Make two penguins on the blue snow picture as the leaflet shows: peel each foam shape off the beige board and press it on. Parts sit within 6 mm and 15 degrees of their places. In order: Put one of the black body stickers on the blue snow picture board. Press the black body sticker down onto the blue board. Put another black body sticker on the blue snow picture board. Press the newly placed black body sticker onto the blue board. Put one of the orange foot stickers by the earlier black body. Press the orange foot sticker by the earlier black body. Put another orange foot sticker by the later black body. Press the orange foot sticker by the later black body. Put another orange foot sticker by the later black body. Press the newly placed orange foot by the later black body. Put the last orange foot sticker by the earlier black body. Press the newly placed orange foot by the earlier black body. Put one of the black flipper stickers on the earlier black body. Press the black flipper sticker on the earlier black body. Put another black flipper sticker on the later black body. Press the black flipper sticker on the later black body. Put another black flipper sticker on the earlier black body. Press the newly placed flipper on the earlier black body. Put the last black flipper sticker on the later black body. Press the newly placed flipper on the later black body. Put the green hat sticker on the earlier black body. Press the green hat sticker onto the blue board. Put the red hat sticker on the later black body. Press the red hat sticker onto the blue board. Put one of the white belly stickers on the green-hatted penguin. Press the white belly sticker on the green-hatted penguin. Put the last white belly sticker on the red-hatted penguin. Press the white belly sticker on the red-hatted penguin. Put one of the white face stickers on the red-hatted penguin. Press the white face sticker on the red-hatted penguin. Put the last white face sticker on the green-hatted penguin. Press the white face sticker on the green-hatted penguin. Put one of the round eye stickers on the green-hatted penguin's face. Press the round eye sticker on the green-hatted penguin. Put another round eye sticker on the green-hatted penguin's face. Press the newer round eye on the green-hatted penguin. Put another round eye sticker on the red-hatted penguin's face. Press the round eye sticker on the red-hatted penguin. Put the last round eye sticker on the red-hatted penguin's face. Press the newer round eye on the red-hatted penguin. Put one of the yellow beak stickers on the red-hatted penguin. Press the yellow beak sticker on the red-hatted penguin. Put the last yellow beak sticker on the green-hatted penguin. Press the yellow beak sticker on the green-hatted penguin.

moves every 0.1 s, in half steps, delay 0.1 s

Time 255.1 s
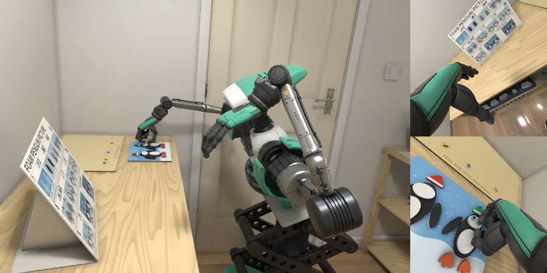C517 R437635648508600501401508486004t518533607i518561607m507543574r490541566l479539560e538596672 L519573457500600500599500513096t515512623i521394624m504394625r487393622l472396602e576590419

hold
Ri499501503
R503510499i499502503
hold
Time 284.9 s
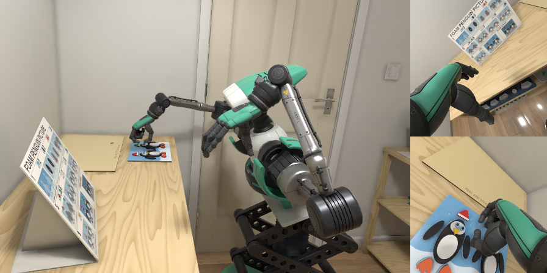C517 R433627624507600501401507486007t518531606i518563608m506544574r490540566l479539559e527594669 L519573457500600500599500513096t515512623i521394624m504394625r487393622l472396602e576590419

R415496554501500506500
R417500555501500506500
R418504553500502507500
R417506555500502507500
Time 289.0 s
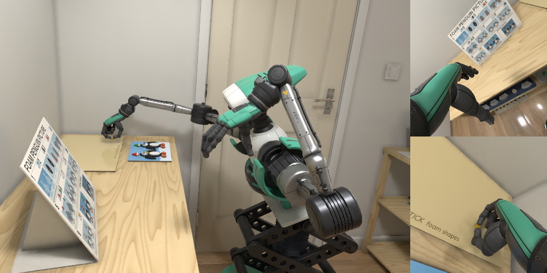C517 R394633649499600500401499487001t518534606i519556608m506544569r490541561l478540555e502595652 L519573457500600500599500513096t515512623i521394624m504394625r487393622l472396602e576590419

R536468498
R565464496
R591470494
R605482494
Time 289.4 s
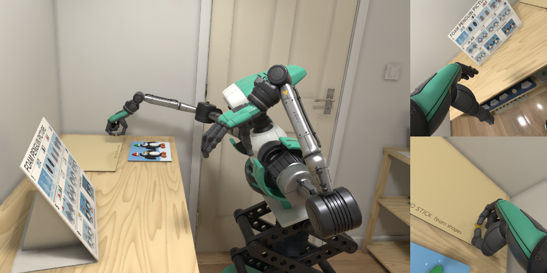C517 R401628648498600501401499487001t518534606i519556608m506544569r490541561l478540555e509594658 L519573457500600500599500513096t515512623i521394624m504394625r487393622l472396602e576590419

R609492492498498499500
R611502493
R607508493
R585516495
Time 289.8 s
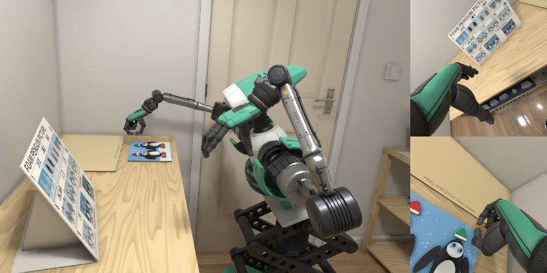C517 R424626647498600501401498486001t518534606i519556608m506544569r490541561l478540555e530596670 L519573457500600500599500513096t515512623i521394624m504394625r487393622l472396602e576590419

R558520496
R531516497
hold
hold
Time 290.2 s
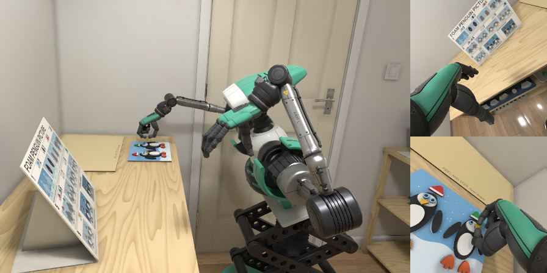C517 R437629646498600501401498486001t518534606i519556608m506544569r490541561l478540555e542596673 L519573457500600500599500513096t515512623i521394624m504394625r487393622l472396602e576590419

R500500500
R500502500
R499510502499498497500
R498520503
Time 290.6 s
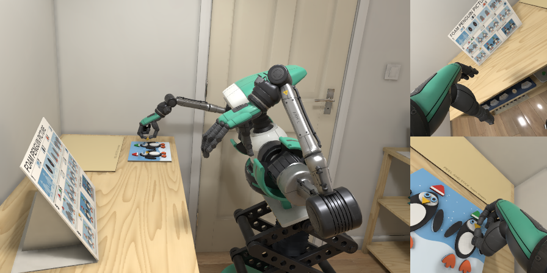C517 R437630646499600500401499485001t518534606i519556608m506544569r490541561l478540555e542596673 L519573457500600500599500513096t515512623i521394624m504394625r487393622l472396602e576590419

R499524502
R502522501
R502516501
R500510500
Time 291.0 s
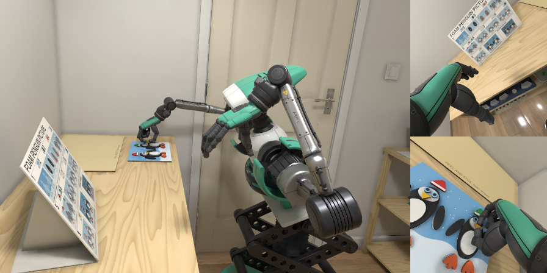C517 R437634646500600500401500485001t518534606i519556608m506544569r490541561l478540555e542597673 L519573457500600500599500513096t515512623i521394624m504394625r487393622l472396602e576590419

hold
Rt500502499i500498499
Rt500501500i500499500
Rt500499500i500501500
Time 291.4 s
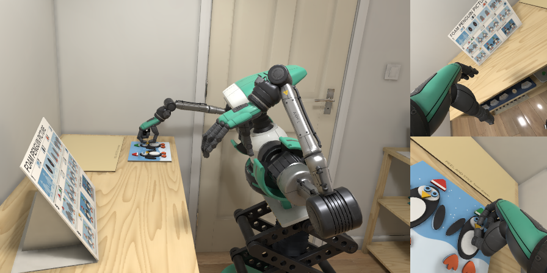C517 R437635646500600500401499485001t518534607i519556608m506544569r490541561l478540555e542597673 L519573457500600500599500513096t515512623i521394624m504394625r487393622l472396602e576590419

R502502501i500502500
Rt500498500i500503500
Rt500498500i500503501
R500500500t500499500i500503501
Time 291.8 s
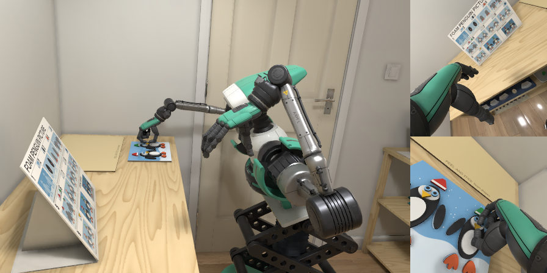C517 R437635646500600500401500485004t518532607i519557607m506544569r490541561l478540555e543597673 L519573457500600500599500513096t515512623i521394624m504394625r487393622l472396602e576590419

R497492501500500493500
R500482500502500487500t500501500i499503501
R510484500502500487500i499503501m500500501r500500501l500500501
R521494502502500489500i499502500m500500503r500500502l500499502
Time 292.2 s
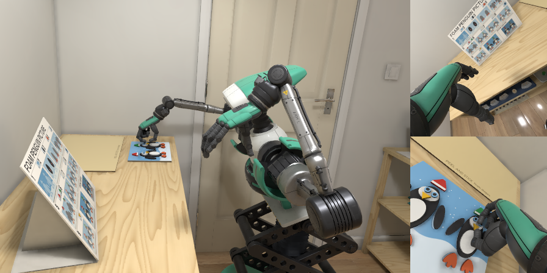C517 R438633646506600501401506485005t518532607i519560608m506544569r490541561l478540555e540597673 L519573457500600500599500513096t515512623i521394624m504394625r487393622l472396602e576590419

R517502504m500500504l501499503
R508508503i500500499m500500504r500500502l501499503
R500512500m500500502r500500502
R500512500i500499500m500500502r500500502
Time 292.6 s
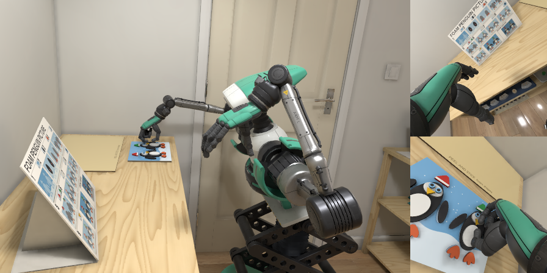C517 R441634647509600501402509485005t518532607i518562608m506544573r490541564l479539558e541596673 L519573457500600500599500513096t515512623i521394624m504394625r487393622l472396602e576590419

R500510500r500500502l500500501
R503510499
hold
hold
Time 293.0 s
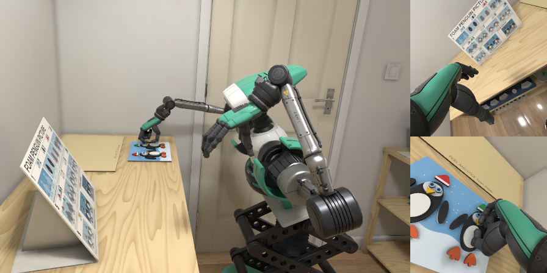C517 R440635647508600501401508485005t518532607i518561607m506544574r490541566l479539560e541596673 L519573457500600500599500513096t515512623i521394624m504394625r487393622l472396602e576590419

R502496501
R503482502t500497500i499504502
R509464501t499491501i498510501
R516448501499500502500t499487500i498514499
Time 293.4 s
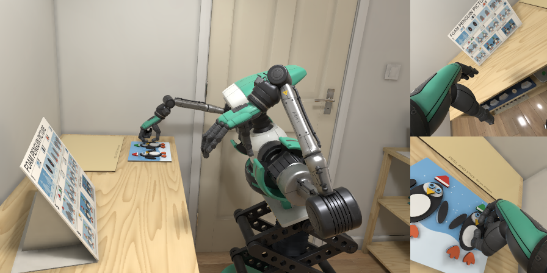C517 R441633647509600501402509485008t518531607i518563608m506544574r490541566l479539560e541596673 L519573457500600500599500513096t515512623i521394624m504394625r487393622l472396602e576590419

R531430504499500504500t498487503i498516503
R548420508498500506500t497485511i498516512
R558418508498500506500t498484516i499512515
R561422510500500507500
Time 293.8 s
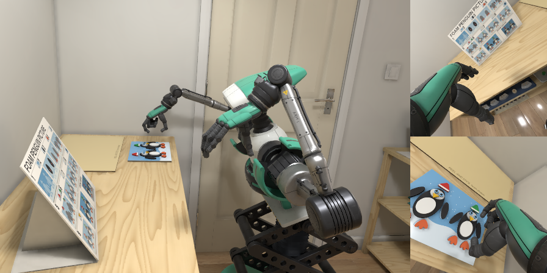C517 R448618648505600500401505485037t515513615i515585618m506544574r490541566l479539560e546596674 L519573457500600500599500513096t515512623i521394624m504394625r487393622l472396602e576590419

R555440508500500507500i500502504
R544458506i500501501
R524478504499500502500
hold
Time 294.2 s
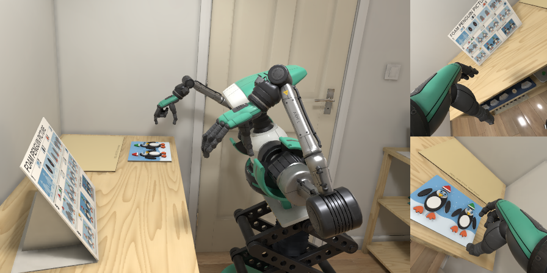C517 R459606650500600500401501486047t515504624i515589624m506544574r490541566l479539560e555596674 L519573457500600500599500513096t515512623i521394624m504394625r487393622l472396602e576590419

hold
hold
hold
hold
